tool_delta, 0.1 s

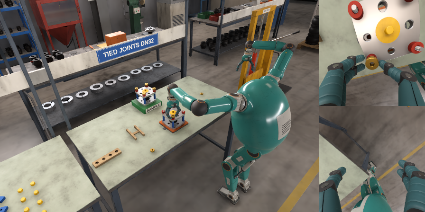R 751 891 1823, 1 100 0, 100 -1 -3, 121, tips 0 -70 145, 12 68 146, -12 68 147. L 54 970 1263, -1 100 1, 94 1 34, 31, tips 0 24 145, 12 -25 147, -12 -23 146. Base. Camera 1111, -3 57 82, 100 5 0

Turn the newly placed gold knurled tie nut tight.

R500500500500500500499t500500500i500499500m500500500 L501499500500500442501t500500500i500500500m500500500 B500500500
